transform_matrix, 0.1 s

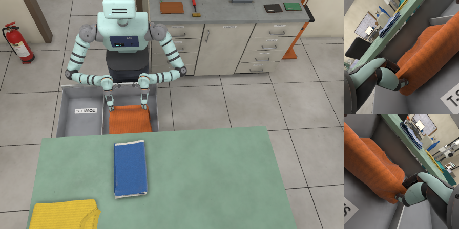R 482 -114 756, 7 0 -100, 100 1 7, 4, tips 14 34 103, 18 50 105, 5 51 105. L 482 106 757, 7 0 -100, -100 0 -7, 3, tips 14 -34 103, 17 -50 105, 2 -49 104. Base. Camera 1406 131 2289, -48 10 -87, 9 99 6
right matrix: -0.006 0.998 0.066 0.482 1.000 0.006 0.005 -0.114 0.004 0.066 -0.998 0.756; gripper: 0.004; thumb: 0.014 0.034 0.103; index: 0.018 0.050 0.105; middle: 0.005 0.051 0.105
left matrix: 0.003 -0.998 0.070 0.482 -1.000 -0.003 -0.003 0.106 0.003 -0.070 -0.998 0.757; gripper: 0.003; thumb: 0.014 -0.034 0.103; index: 0.017 -0.050 0.105; middle: 0.002 -0.049 0.104
base: 0.000 0.000 0.000

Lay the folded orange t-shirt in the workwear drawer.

right matrix: -0.006 0.999 0.039 0.470 1.000 0.006 0.005 -0.114 0.005 0.039 -0.999 0.744; gripper: 0.000; thumb: 0.019 0.067 0.083; index: 0.016 0.026 0.093; middle: 0.004 0.038 0.099
left matrix: 0.003 -0.999 0.034 0.469 -1.000 -0.003 -0.003 0.106 0.003 -0.034 -0.999 0.746; gripper: 0.000; thumb: 0.018 -0.067 0.083; index: 0.016 -0.026 0.092; middle: 0.004 -0.038 0.098
